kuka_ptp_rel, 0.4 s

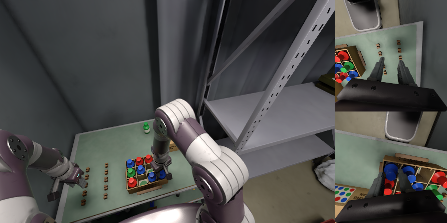R joints -22 26 38 106 0 10 0, 353 -71 124, 1 0 -100, -37 93 0, 38. L joints 22 7 45 102 0 26 -42, 357 310 202, 1 0 -100, 33 95 0, 38. Torso joints 801. Base. Camera 23 -19 882, 70 -18 -69, -25 -97 0

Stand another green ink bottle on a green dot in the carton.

R: PTP_REL {A1 9.87, A2 -5.34, A3 0.19, A4 5.13, A5 0.26, A6 0.03, A7 -0.19}
R: GRIP(47.9)
L: PTP_REL {A1 -0.07, A2 0.13, A3 -0.03, A4 -0.13, A5 -0.05, A6 0.07, A7 0.12}
